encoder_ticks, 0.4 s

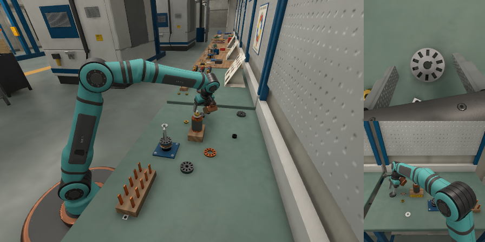R joints -49 20 87 26 75 82, 512 654 58, -32 28 -90, 66 75 0, 79. Camera 829 -254 555, -38 76 -52, 90 43 -3
1495,2279,3034,2346,2898,2986,79

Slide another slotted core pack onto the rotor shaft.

1495,2281,3045,2347,2884,2981,79
